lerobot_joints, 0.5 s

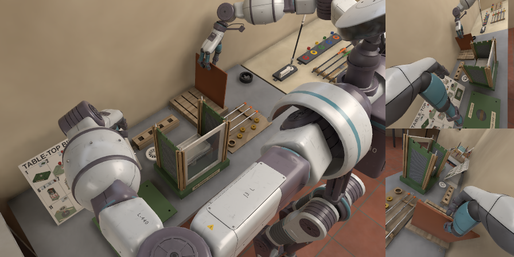R joints 92 40 -101 75 125 -57 -70, 735 -158 226, -1 0 -100, 0 100 0, 21, tips 22 37 153, 30 78 155, 6 79 154. L joints 56 105 -52 115 121 -53 -41, 458 519 427, 0 0 -100, -71 71 0, 119, tips 22 14 152, 30 -130 154, 6 -130 154. Torso joints 562. Base. Camera -192 769 1241, 50 -43 -75, -66 -75 0
{"right_j1.pos": 91.9, "right_j2.pos": 40.2, "right_j3.pos": -101.0, "right_j4.pos": 75.4, "right_j5.pos": 125.1, "right_j6.pos": -56.6, "right_j7.pos": -69.7, "right_grip.pos": 18, "right_thumb_x.pos": 21.7, "right_thumb_y.pos": 37.0, "right_thumb_z.pos": 153.0, "right_index_x.pos": 30.0, "right_index_y.pos": 78.2, "right_index_z.pos": 154.5, "right_middle_x.pos": 5.7, "right_middle_y.pos": 78.8, "right_middle_z.pos": 154.2, "left_j1.pos": 55.6, "left_j2.pos": 104.6, "left_j3.pos": -51.6, "left_j4.pos": 114.7, "left_j5.pos": 121.3, "left_j6.pos": -52.7, "left_j7.pos": -41.0, "left_grip.pos": 100, "left_thumb_x.pos": 21.5, "left_thumb_y.pos": 13.6, "left_thumb_z.pos": 151.9, "left_index_x.pos": 29.9, "left_index_y.pos": -129.6, "left_index_z.pos": 153.6, "left_middle_x.pos": 5.8, "left_middle_y.pos": -130.2, "left_middle_z.pos": 154.5, "t1.pos": 562.3, "forward.pos": 0.0, "left.pos": 0.0, "turn_left.pos": 0.0}

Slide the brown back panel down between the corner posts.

{"right_j1.pos": 91.9, "right_j2.pos": 40.2, "right_j3.pos": -101.0, "right_j4.pos": 75.5, "right_j5.pos": 125.1, "right_j6.pos": -56.6, "right_j7.pos": -69.7, "right_grip.pos": 10, "right_thumb_x.pos": 21.7, "right_thumb_y.pos": 42.0, "right_thumb_z.pos": 153.1, "right_index_x.pos": 30.0, "right_index_y.pos": 73.2, "right_index_z.pos": 154.5, "right_middle_x.pos": 5.7, "right_middle_y.pos": 74.8, "right_middle_z.pos": 154.2, "left_j1.pos": 55.6, "left_j2.pos": 104.6, "left_j3.pos": -51.6, "left_j4.pos": 114.7, "left_j5.pos": 121.2, "left_j6.pos": -52.7, "left_j7.pos": -41.0, "left_grip.pos": 100, "left_thumb_x.pos": 21.5, "left_thumb_y.pos": 13.6, "left_thumb_z.pos": 151.9, "left_index_x.pos": 29.9, "left_index_y.pos": -129.6, "left_index_z.pos": 153.6, "left_middle_x.pos": 5.8, "left_middle_y.pos": -130.1, "left_middle_z.pos": 154.5, "t1.pos": 562.2, "forward.pos": -0.1, "left.pos": 0.0, "turn_left.pos": 0.0}
